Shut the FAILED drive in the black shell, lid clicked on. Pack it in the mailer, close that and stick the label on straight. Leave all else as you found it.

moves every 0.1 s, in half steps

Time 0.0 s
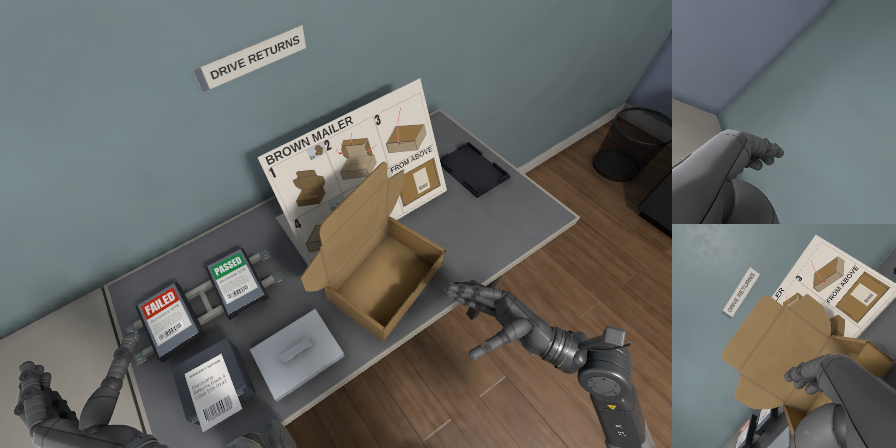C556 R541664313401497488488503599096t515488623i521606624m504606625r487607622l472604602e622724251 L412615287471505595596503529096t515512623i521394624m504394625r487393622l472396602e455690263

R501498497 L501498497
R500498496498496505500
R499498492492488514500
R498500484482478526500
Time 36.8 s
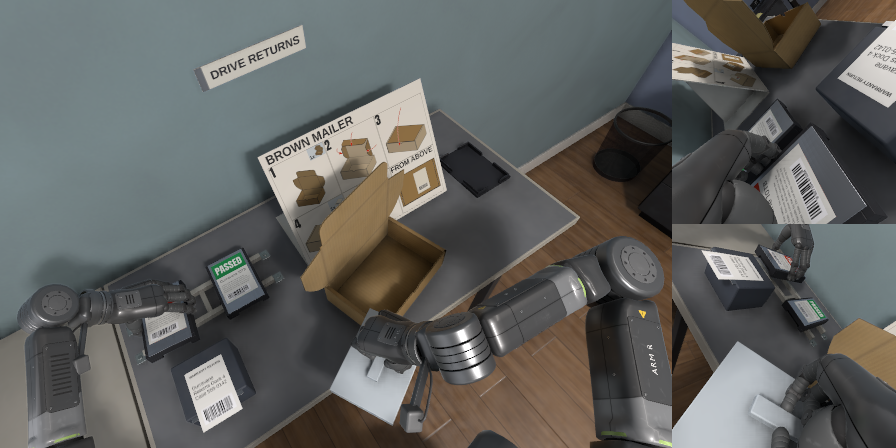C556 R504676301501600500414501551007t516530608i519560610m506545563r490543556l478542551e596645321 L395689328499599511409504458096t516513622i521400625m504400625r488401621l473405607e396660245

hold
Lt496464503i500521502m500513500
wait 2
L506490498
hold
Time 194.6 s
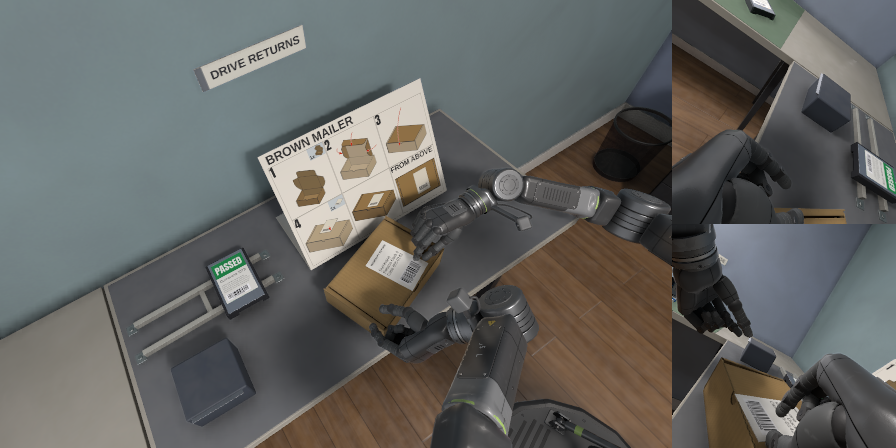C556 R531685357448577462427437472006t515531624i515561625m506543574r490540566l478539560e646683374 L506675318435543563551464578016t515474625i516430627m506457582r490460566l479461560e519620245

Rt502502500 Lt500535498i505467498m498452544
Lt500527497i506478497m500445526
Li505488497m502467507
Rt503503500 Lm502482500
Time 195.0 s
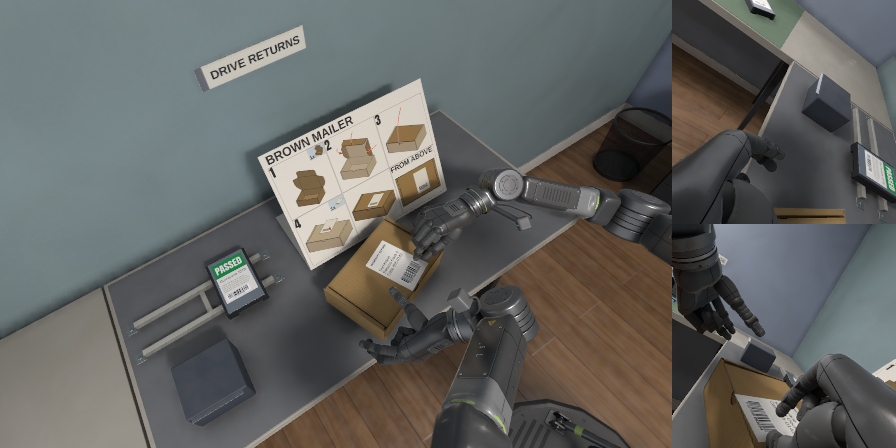C556 R531685357448576462427437472006t514531624i515561625m506543574r490540566l478539560e646683374 L506675318435543563551464578096t515511623i522397625m505401626r490460566l479461560e519620245

hold
hold
Rt503503500
L499498498502500499500t500498501i500502501m500502500
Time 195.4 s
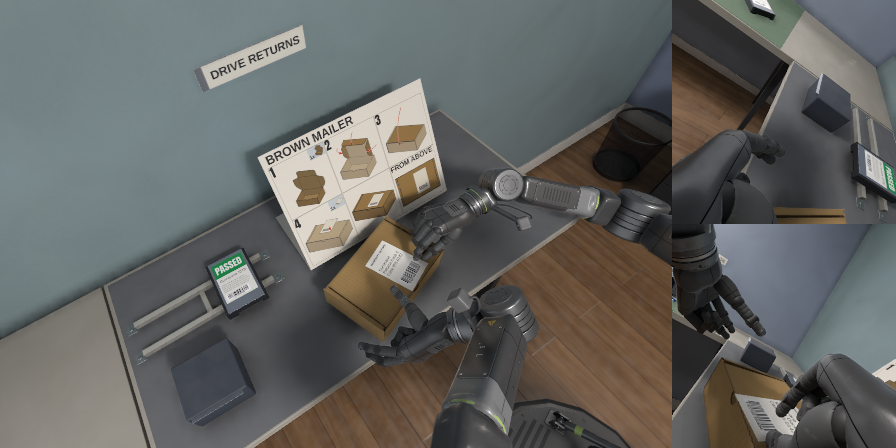C556 R531685357448576462427437472005t515532625i515561625m506543574r490540566l478539560e646683374 L506675318435543563551464578096t515512623i523394624m506394626r490460566l479461560e519620245

L501498497506500500500
L503500497513498500500t500495501i500505501m500503499
L505500496521498499500t500499501i500502501m500500499
L507498497531496497500t500490502i500506501m500505500r500500498l500500499
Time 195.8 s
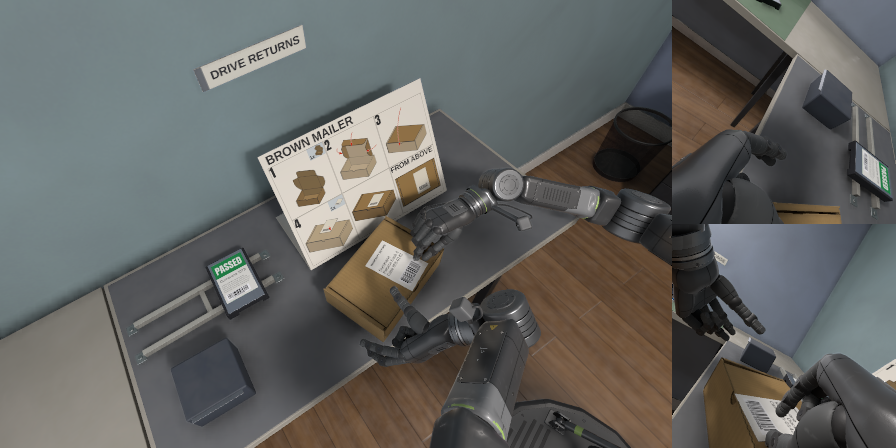C556 R531685357448576462427437472005t515532625i515561625m506543574r490540566l478539560e646683374 L507675318435537566550455574096t515508624i523398625m506397625r490460566l479461560e518621244

Rt503503499 L509498496544494492500t500497500i501503500m500503500r500500499l499500500
L512498498556492490500t500496501m500503501
L515498499565490486500t500486502i500507501m500509501r500500498l500500498
L520498501570488482500t500497500i500503500m500505500r500500501l501500500
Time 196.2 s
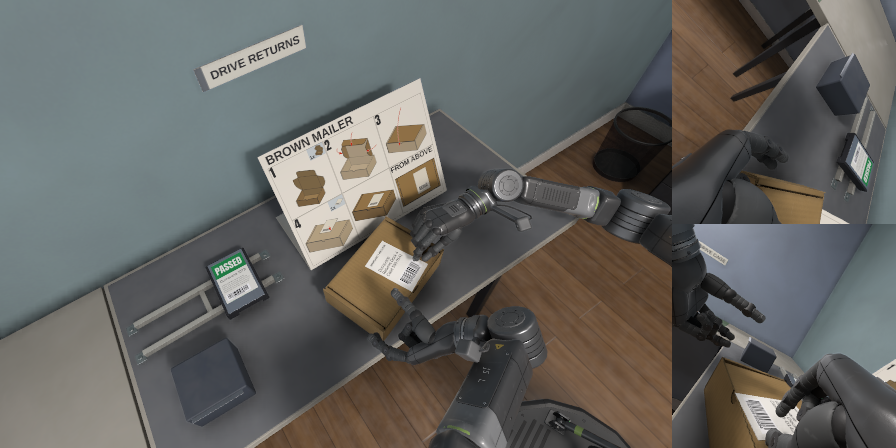C556 R531686356448577462427437472005t515532624i515561625m506543574r490540566l478539560e646684373 L509674319432514572541426553077t515497626i524405626m506405626r490460564l478461558e515626240

L520498501574486476500t500501498i500503499m500504499
L520500503575486472500t500506498m500504499
L519500506575484467500t500500499i500503500
L519498506576484463500t500496500i500506500m500505500
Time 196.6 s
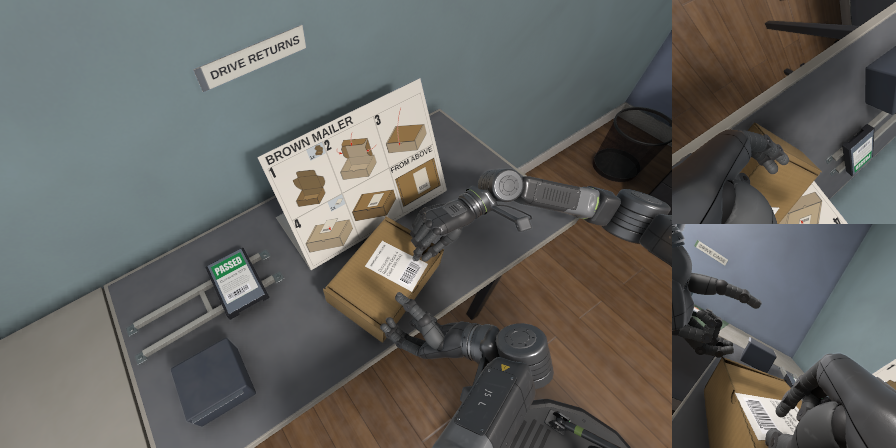C556 R531686356448576462427437472005t515532624i515561625m506543574r490540566l478539560e646684373 L513673320425493566519402511076t515500624i524408625m506409625r490460566l479461559e511635235

L520498507573482462500m500504500
Rt502502500 L520498507574482457500t500496500i500504500m500505500
L521500511573480455500t500496500i500504500e493554492
L519498512572480454500t500496500i500505500m500505500e496554495
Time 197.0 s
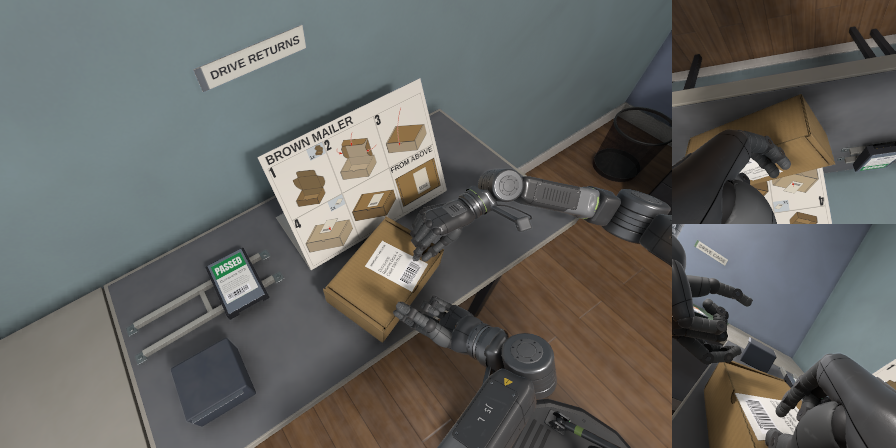C556 R531686356448576462427437472005t515532624i515561625m506543574r490540566l478539560e646684373 L516673322414487549491408461065t515495624i524415625m506414625r490460566l479461559e509647233

L522498513571480450500t500496500e499558498
L519500512570480448500t500496500i500505500m500505500e501564497
L518498513569480446500t500496500e507566502
L518500514569480446500t500496500i500505500m500505500e508568504
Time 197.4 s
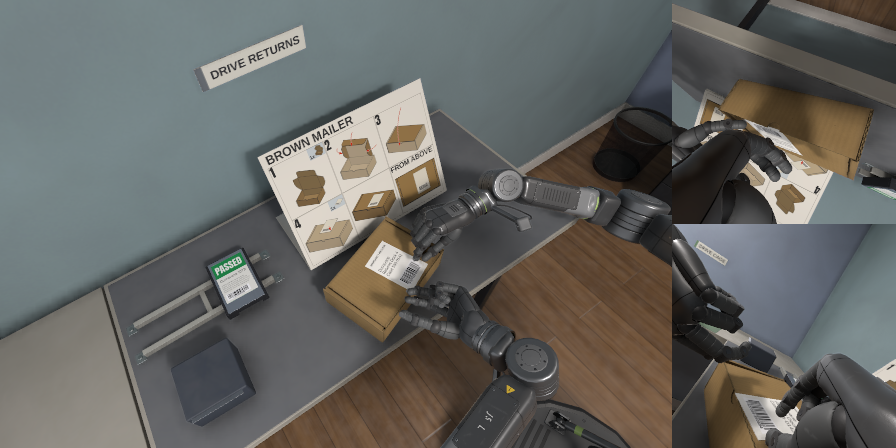C556 R531686356448576462427437472005t515532624i515561625m506543574r490540566l478539560e646684373 L520673324406502533471445422055t515490625i524420625m506420625r490460566l479461559e509659233

L519500516569478444500t500496500i500504500e511566507
L519502516569478444500t500496500i500505500m500505500
L516500515569478444500t500496500i500504500
L516504515568478442500t500496500i500505500m501504500
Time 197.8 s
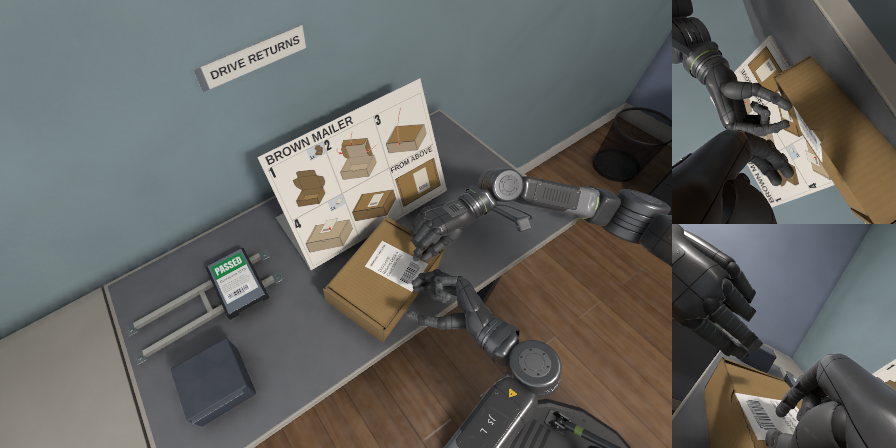C556 R531686356448576462427437472005t515532624i515561625m506543574r490540566l478539560e646684373 L524675328407526525474499404045t515485624i524426625m506425625r490460566l479461559e512673234

L515504516568478442500t500495500m501504500
Rt502501500 L515506518569480444500t500493500i500505500m500504500e537576512
L515506518568478447500t500495500m500504500e542574514
Rt501501500 L515508516568478447500t500495500i500504500m500504500e549574516
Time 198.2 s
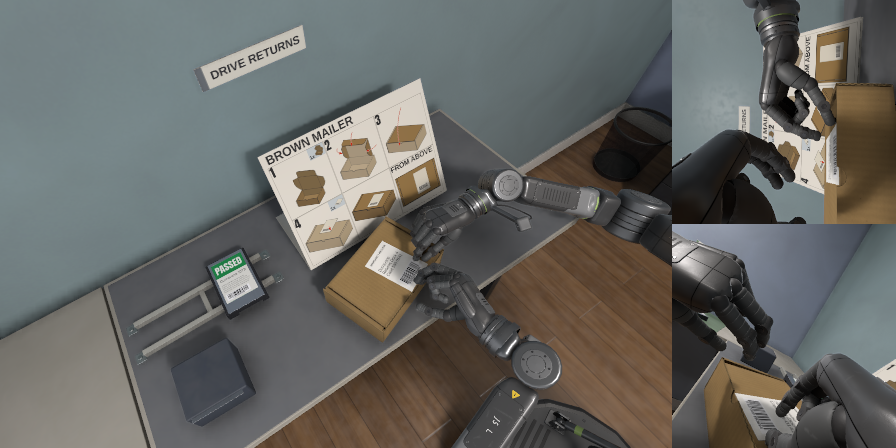C556 R531685356448576462427437472005t515532624i515561625m506543574r490540566l478539560e646684373 L527677332418549529498549413033t515479625i524431625m506430625r490460566l479461559e519688237

L516510515568478449500t500495500m500504500e556578517
L515512516567480451500t500495500e559574516
L515510516561482458500t501492498i500504499m500503499r500500499l500500499e558564517
L511510513555482464500t501485496i499508498m500507498r500500497l500500497e555552516
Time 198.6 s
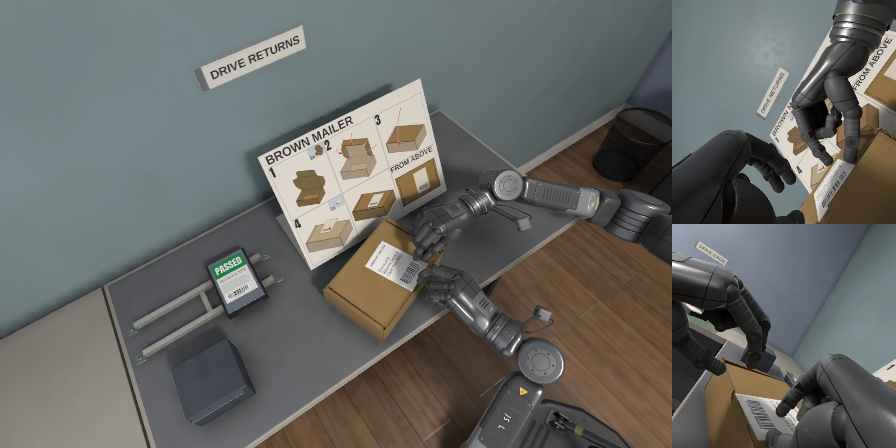C556 R531686356448576462427437472005t515532624i515561625m506543574r490540566l478539560e646684373 L531680336431558543529577443022t516471624i524435625m506434624r490460566l479461559e531703240

L510508509543486473500t499500500i500499500m500499500r500499500l500500501
L507506508533488479500t499505501i500497501r500500501l500500501
L506504504522492485500
L503502501514496491500t500503501m500499501
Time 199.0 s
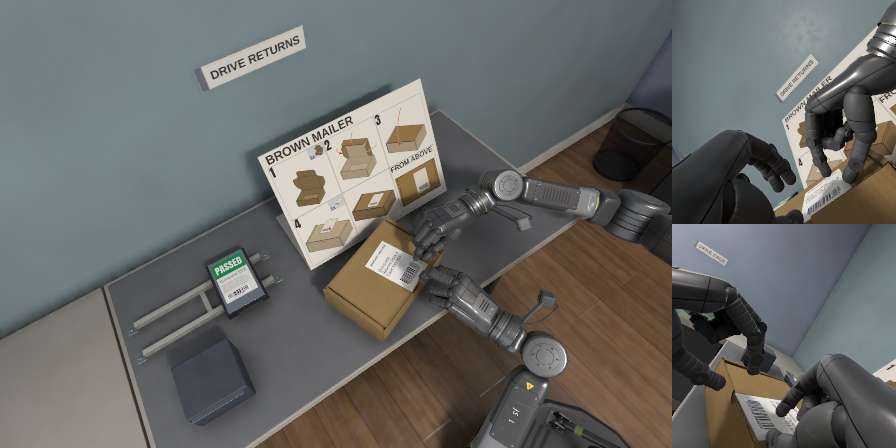C556 R531686356448576462427437472005t515532624i515561625m506543574r490540566l478539560e646684373 L532682338436558550544582463024t515473624i523434625m506433625r490460566l479461559e539710242

L499498498507498497500
L499498498
hold
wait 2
R497498493
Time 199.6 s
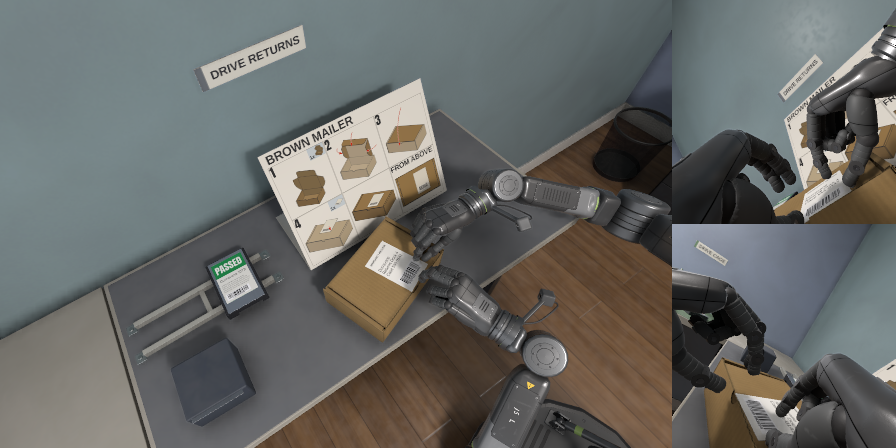C556 R531686356448576462427437472005t515532624i515561625m506543574r490540566l478539560e646684373 L532682338436557551545582464025t515473624i523434625m506433625r490460566l479461559e540710242

R497496493t502500500
R497490493
R497486493
R498482494t502502499
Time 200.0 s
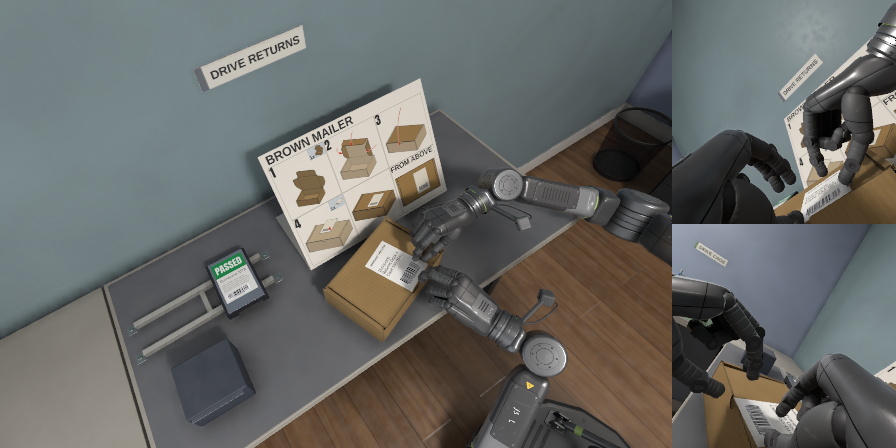C556 R530684356448576461428437472005t516532625i515561625m506543574r490540566l478539560e645683374 L532682338436557551545582464025t515473624i523434625m506433625r490460566l479461559e540710242

R501484497t499501500
R502488499
hold
hold
hold
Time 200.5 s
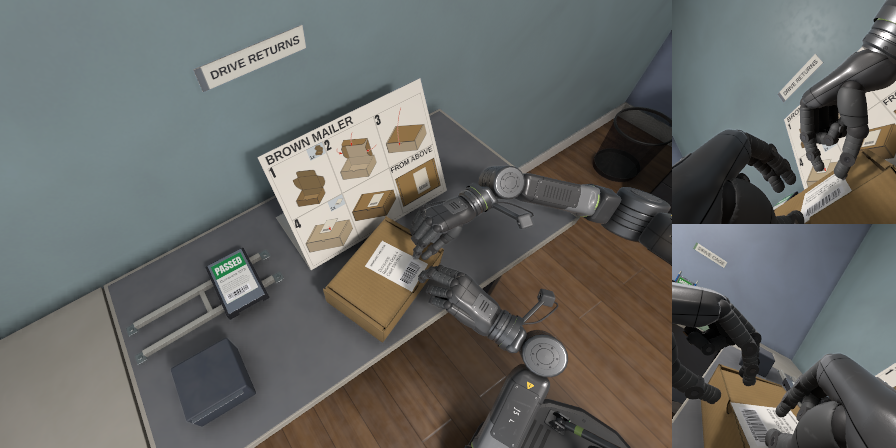C556 R530682356448576461428437473005t515532625i515561625m506543574r490540566l478539560e645682374 L532682338436557551545582464025t515473624i523434625m506433625r490460566l479461559e540710242

R501498504 L497500497
R505500513 L494502496
R507502525500502500500 L488506496
R510506533 L482508498500502500500
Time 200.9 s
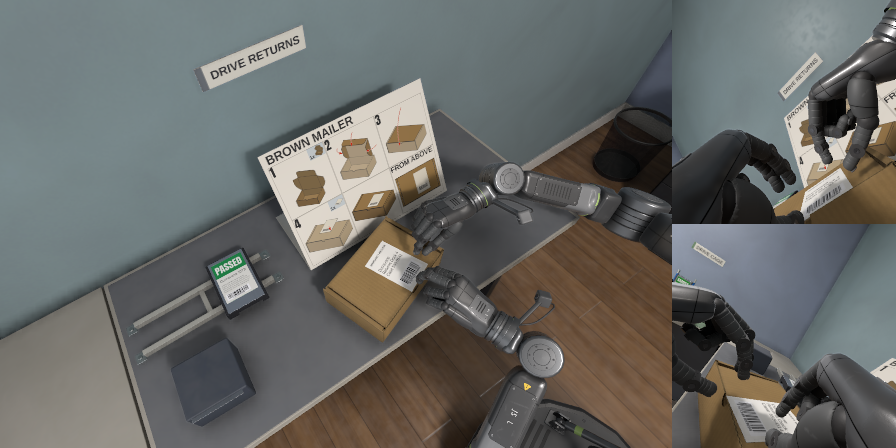C556 R531683360448576462427437473005t515532625i515561625m506543574r490540566l478539560e646683374 L531683338436557551545582464025t515473624i523434625m506433625r490460566l479461559e540710242

R508510522 L478508498
R504516511 L478508498
R500512500 L482506498
R499508498 L485504501
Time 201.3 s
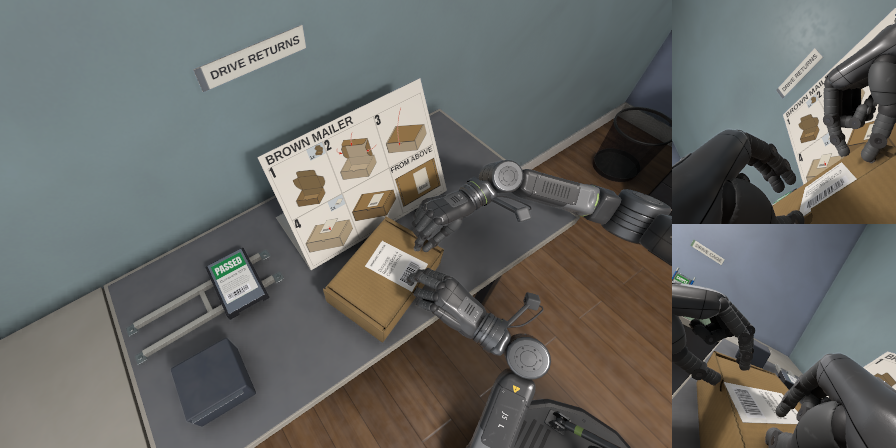C556 R532686362447576462428437473004t515533624i515561625m506543574r490540566l478539560e646684373 L527685338436557552544582464025t515473624i523434625m506433625r490460566l479461559e538710239

L489500504
R500504496t499498500 L491500504
Rt499497500 L491498504
Rt499496500 L493498503
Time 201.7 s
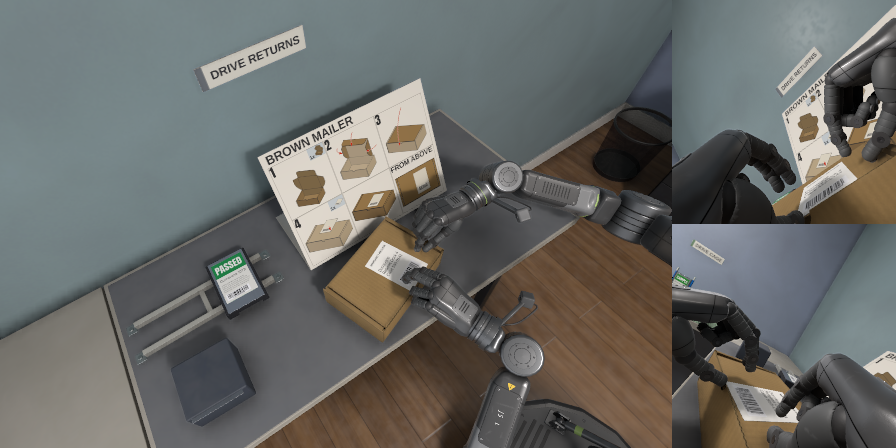C556 R532686362447576462427437473002t515535623i515561625m506543574r490540566l478539560e646684373 L525685340436557552544582464025t515473624i523434625m506433625r490460566l479461559e537710239

Rt499495501 L494496502
Rt499494501 L498498501e494494502
hold
Rt499494502
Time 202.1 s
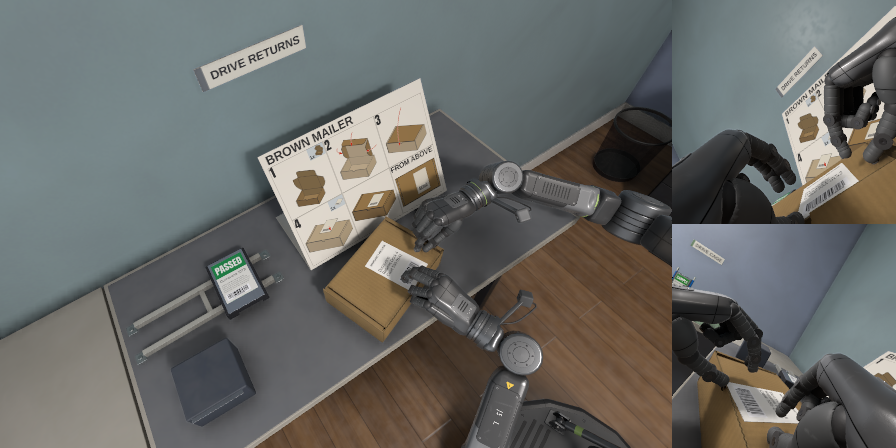C556 R532686362447576462428436473003t515534624i515561625m506543574r490540566l478539560e646684373 L524685340436557552544582464026t514474625i523434625m506433625r490460566l479461559e537709239

Lt501499500
Rt500493502
R499502498
Rt500492502 L496498500t502498500
Rt499492502
Rt499491502 L494496500t502498499
hold
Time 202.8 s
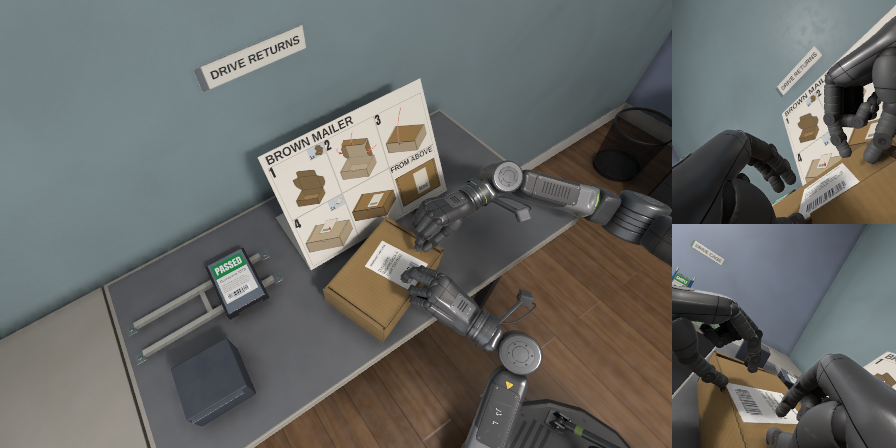C556 R532686362447576462428436473003t515534624i515561625m506543574r490540566l478539560e646684373 L524684340437557552545582464027t515476625i523434625m506433625r490460566l479461559e537709239

L496496500t501496499
Rt499491501 L497494499t501495499
Rt499490501 Lt501494499
L497492499
Lt501493499
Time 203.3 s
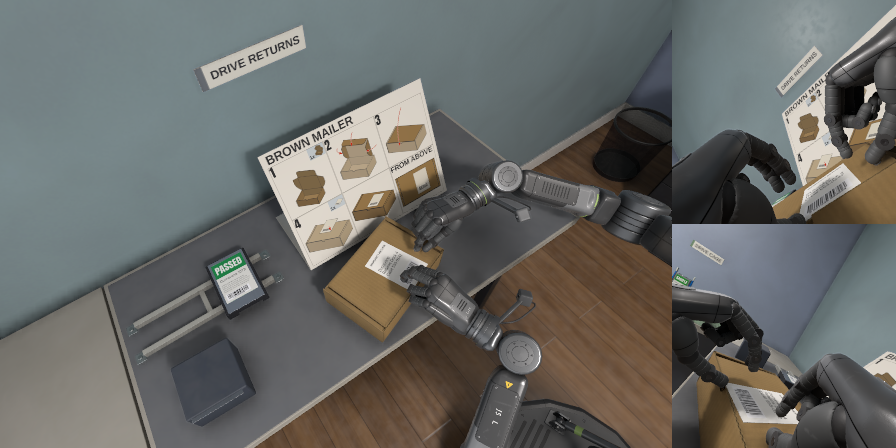C556 R532686362447576462428436473004t515533624i515561625m506543574r490540566l478539560e646684373 L524684340437558552545582464027t515475624i523434625m506433625r490460566l479461559e536709239

hold
Rt499490502 Lt501493499
Lt500493499
Rt498490502 Lt500493499
hold
Rt498489502 L498494501t500492499
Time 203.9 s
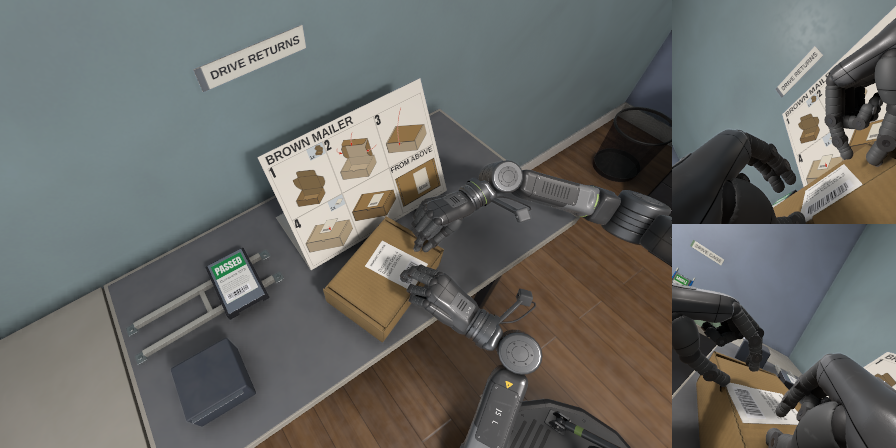C556 R532686362447576462428436473004t515533624i515561625m506543574r490540566l478539560e646684373 L524684340436557552545582464026t515474625i523434625m506433625r490460566l479461559e536709239

hold
L497492499
hold
L497492499t500492498
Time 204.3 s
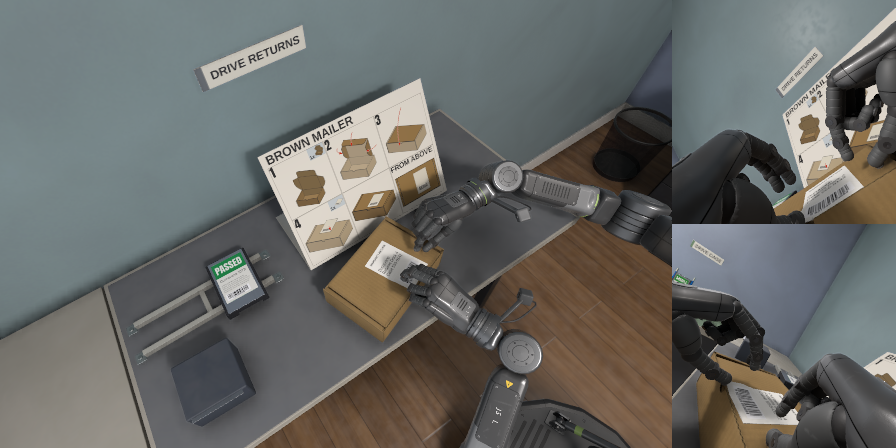C556 R532686362447576462428436473005t515532624i515561625m506543574r490540566l478539560e646684373 L524683340437558552545582464025t515473625i523434625m506433625r490460566l479461559e536708240

hold
L497492499
L497492499
L497490499
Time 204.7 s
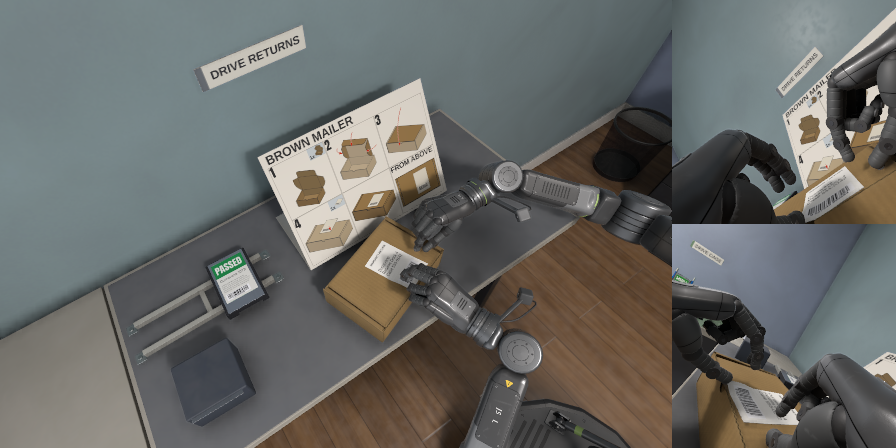C556 R532686362447576462428436473005t515532624i515561625m506543574r490540566l478539560e646684373 L524683340437558552545582464025t515474625i523434625m506433625r490460566l479461559e536708240

hold
Rt499489502
hold
hold
L497492499
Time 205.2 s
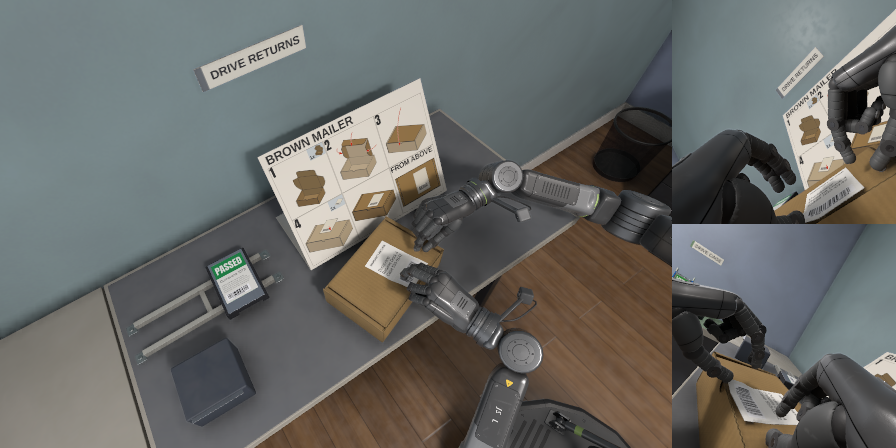C556 R532686362447576462428436473005t515532624i515561625m506543574r490540566l478539560e646684373 L524682340437558552545582464025t515473625i523434625m506433625r490460566l479461559e536708240

Lt500492498
L497490499
L497490499
L496488500
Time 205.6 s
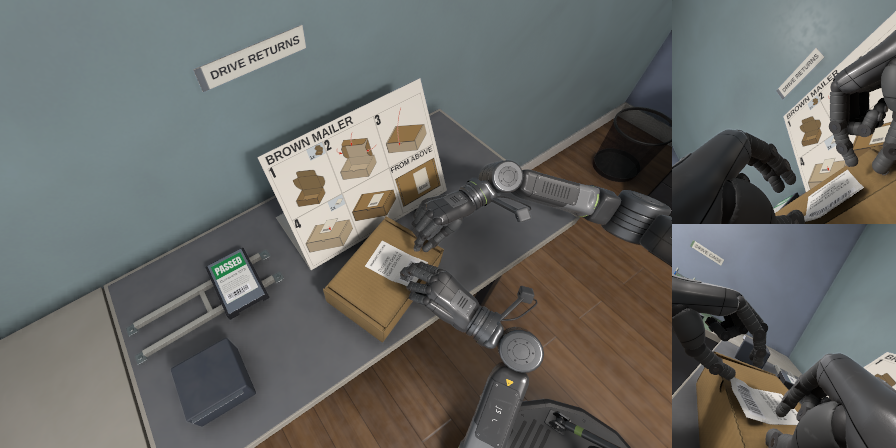C556 R532686362447576462428436473005t515532624i515561625m506543574r490540566l478539560e646684373 L524681340437558552545582464024t515473624i523434625m506433625r490460566l479461559e536708241

L496488500
L496490500
Rt498488502 L497490499
L497490499
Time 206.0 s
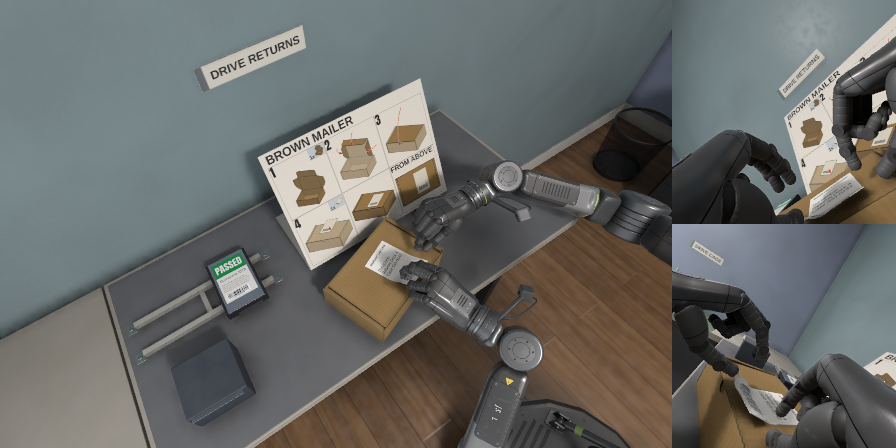C556 R532685362447576462428436473005t515532624i515561625m506543574r490540566l478539560e646684373 L523680341436558551545582464023t515471624i523434625m506433625r490460566l479461559e536707241

Lt500494498
L497494499t499495499
Lt498498499
Lt498499500
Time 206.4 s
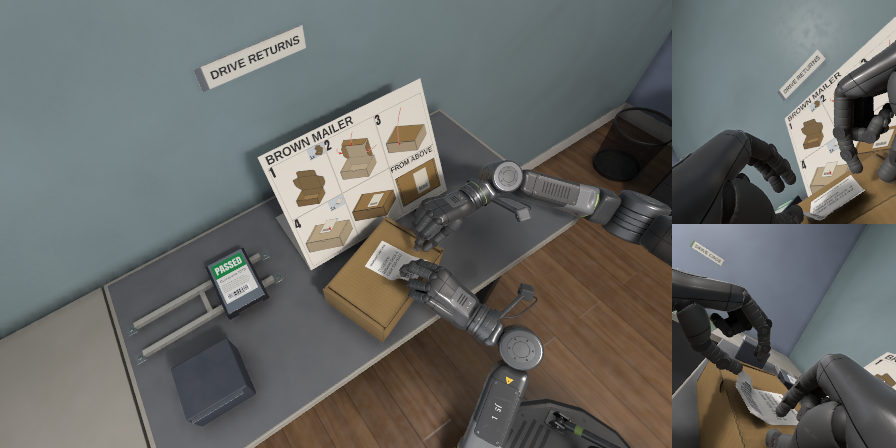C556 R532685362447576462428436473005t515532624i515561625m506543574r490540566l478539560e646684373 L523679341436557552544582464020t516469623i523434625m506433625r490460566l479461559e536707241

Lt497500500
Lt497501500
L500498494
L504502488t499501500
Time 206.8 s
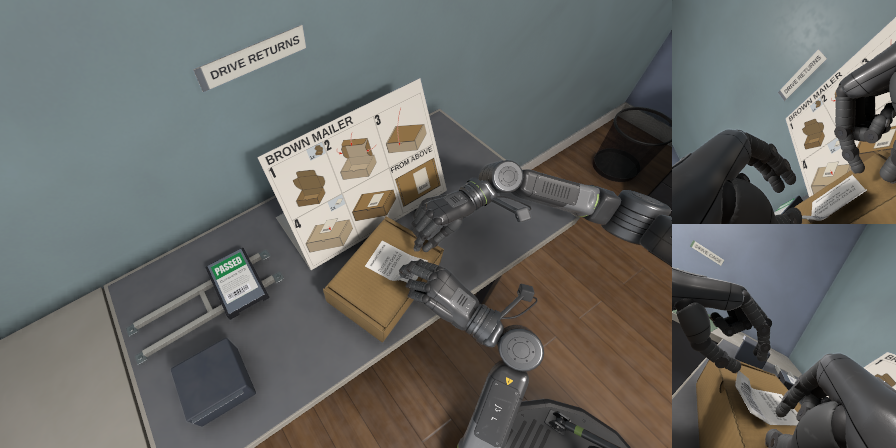C556 R532685362447576462428436473005t515532624i515561625m506543574r490540566l478539560e646684373 L523679340436557552544582464022t514470623i523434625m506433625r490460566l479461559e536707241

L507512485t500502501
L508526486
L499530496t501502501e501508485
L488518509e496498495
